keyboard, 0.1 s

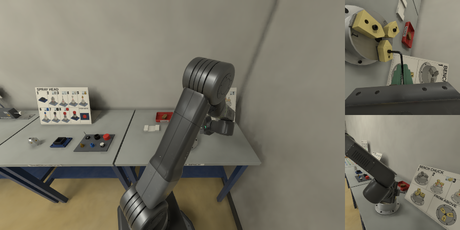R 163 542 595, -46 51 73, -29 -86 42, 4. Base. Camera 1543, 0 62 78, 100 0 0

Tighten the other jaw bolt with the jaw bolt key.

> d1 f1 s1 e1 x4
